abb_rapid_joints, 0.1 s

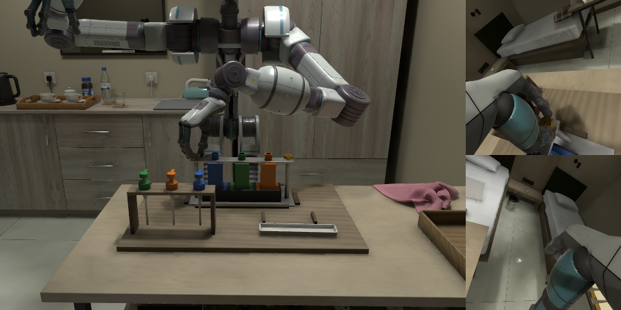R joints 110 88 -52 121 -102 99 -128, 532 -509 522, 0 0 -100, 91 -42 0, 119, tips 21 -14 152, 30 130 154, 6 130 155. L joints 80 29 -65 113 49 -73 27, 652 -88 168, 2 -2 -100, -69 73 -2, 14, tips 26 -38 153, 35 -74 155, 8 -70 154. Torso joints 485. Base. Camera 1794 46 535, -95 -2 -31, -2 100 0
T_ROB_R: MoveAbsJ [110.0,88.2,-51.7,121.2,-102.5,99.5,-128.3], vmax, fine, tool0;
T_ROB_R: g_MoveTo 119.0;
T_ROB_R: Set_thumb [21.4,-13.6,151.9];
T_ROB_R: Set_index [29.9,129.6,153.6];
T_ROB_R: Set_middle [5.8,130.3,154.5];
T_ROB_L: MoveAbsJ [79.9,28.8,-64.7,112.6,49.0,-73.1,27.0], vmax, fine, tool0;
T_ROB_L: g_MoveTo 13.9;
T_ROB_L: Set_thumb [26.3,-37.9,152.8];
T_ROB_L: Set_index [34.9,-74.4,154.6];
T_ROB_L: Set_middle [8.3,-69.8,153.6];
Set_torso [484.6];
Set_base [0.0,0.0,0.0];

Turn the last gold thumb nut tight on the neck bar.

T_ROB_R: MoveAbsJ [110.0,88.3,-51.7,121.2,-102.4,99.5,-128.3], vmax, fine, tool0;
T_ROB_R: Set_thumb [21.2,-13.5,151.9];
T_ROB_R: Set_middle [5.7,130.2,154.5];
T_ROB_L: MoveAbsJ [80.5,29.3,-64.6,111.2,54.2,-70.3,19.1], vmax, fine, tool0;
T_ROB_L: g_MoveTo 0.0;
T_ROB_L: Set_thumb [23.1,-68.2,141.1];
T_ROB_L: Set_index [31.2,-57.1,147.7];
T_ROB_L: Set_middle [8.0,-59.7,148.7];
Set_base [-0.1,0.0,0.0];
